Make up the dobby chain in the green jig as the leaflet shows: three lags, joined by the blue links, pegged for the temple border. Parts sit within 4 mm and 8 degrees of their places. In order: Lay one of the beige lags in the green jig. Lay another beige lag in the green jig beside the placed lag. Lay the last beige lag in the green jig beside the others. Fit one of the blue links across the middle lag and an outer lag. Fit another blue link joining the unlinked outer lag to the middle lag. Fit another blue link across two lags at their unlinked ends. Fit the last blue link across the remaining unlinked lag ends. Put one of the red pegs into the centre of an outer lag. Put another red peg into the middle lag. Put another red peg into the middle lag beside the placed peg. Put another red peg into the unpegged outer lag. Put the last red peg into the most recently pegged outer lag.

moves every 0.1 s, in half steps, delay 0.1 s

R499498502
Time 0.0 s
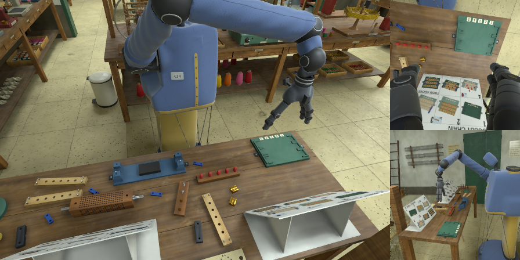C543 R594645414499600501596500529152t500408677i515590678m485590678e484537415

R501494502
R501486502e502492499
R501476502e502480499
R499464502e503468497
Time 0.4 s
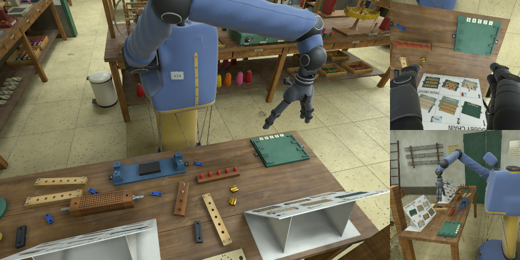C543 R594643414499600501596500529152t500408677i515590678m485590678e484537415

R499456504e502462499
R499448502e502458501
R501446502e501458502
R501452502e502462499
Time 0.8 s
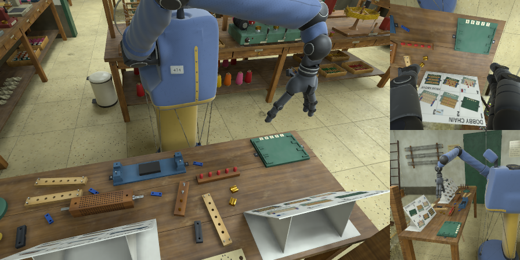C543 R594633414499600501596500529152t500408677i515590678m485590678e484528416

R501458502e503462497
R499456502e502460499
R499456504e502460499
R499456504e502462499
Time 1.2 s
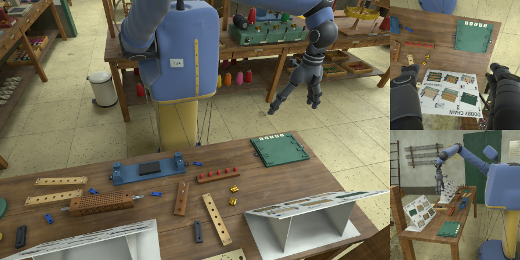C543 R594624414499600501596500529152t500408677i515590678m485590678e484519416

R501458502e503464497
R501456502e502462499
R501456502e502460499
R499456502e502460499
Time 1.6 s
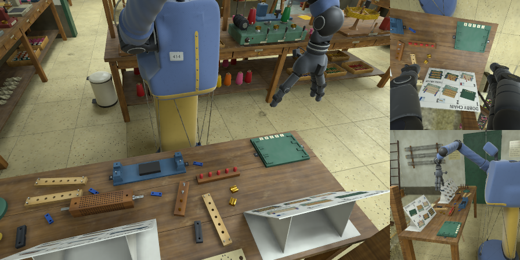C543 R594615414499600501596500529152t500408677i515590678m485590678e484510416

R499456504e503462497
R501454504e502462499
R501456502e502462499
R499460502e503464497
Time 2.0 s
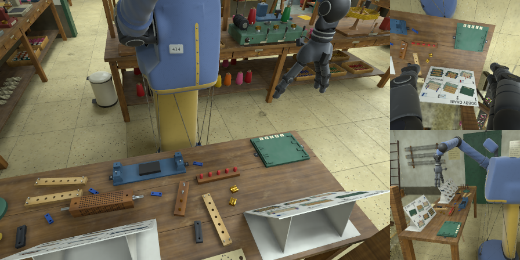C543 R594606414500600501596500529152t500408677i515590678m485590678e484501416

R499456502e503462497
R501456502e502462499
R501462502e503464497
R501472504e504470493
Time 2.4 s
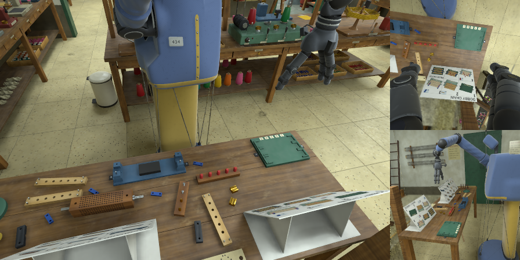C543 R594597414500600501596500529152t500408677i515590678m485590678e484492416

R501484504e504484495
hold
R499498502
hold
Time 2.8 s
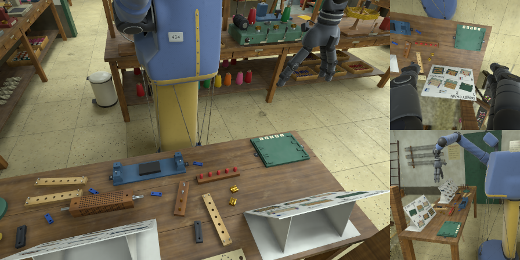C543 R594595414499600501596500529152t500408677i515590678m485590678e485487415

hold
hold
B498502503
B491508514
B480518529
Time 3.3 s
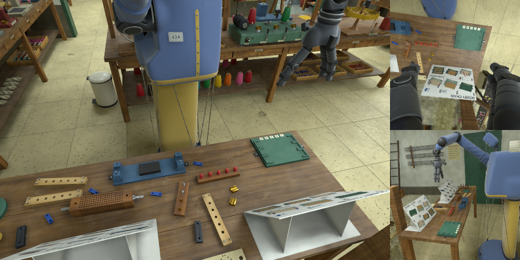C543 R594595414500600501596500529152t500408677i515590678m485590678e485487416

B470527543
B461533555
B455537564
B455538565
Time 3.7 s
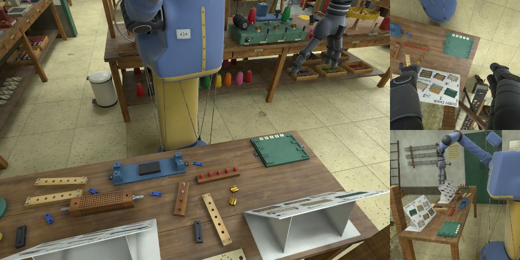C543 R615595443499600501592500540152t500408677i515590678m485590678e507487432

B456538563
B461533556
B470526544
B481517528
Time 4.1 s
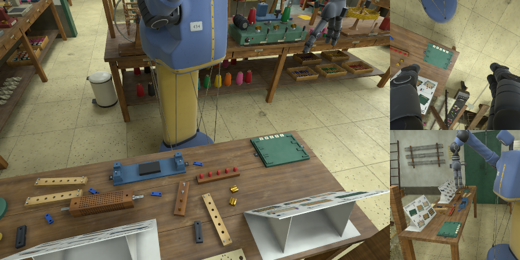C543 R640595492499600500583501556152t500408677i515590678m485590678e534487460

hold
hold
hold
hold
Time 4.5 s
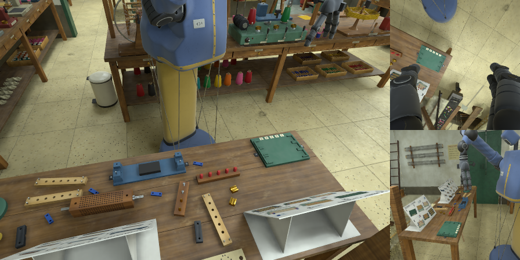C543 R644595505499600500580501560152t500408677i515590678m485590678e541487469

hold
hold
hold
hold
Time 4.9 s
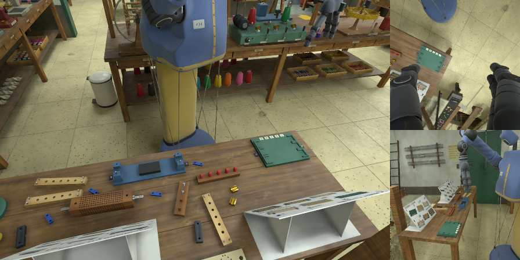C543 R644594505499600501580500560152t500408677i515590678m485590678e541487469

hold
hold
hold
hold
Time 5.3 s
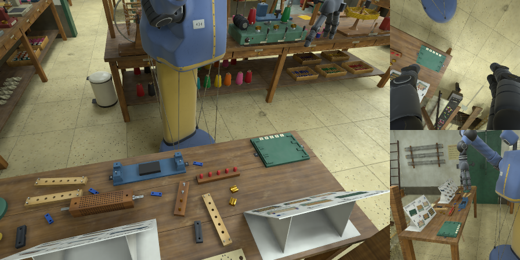C543 R644595505499600501580500560152t500408677i515590678m485590678e541487469

hold
R499498504
hold
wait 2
R498498501t500501500i500499500m500499500
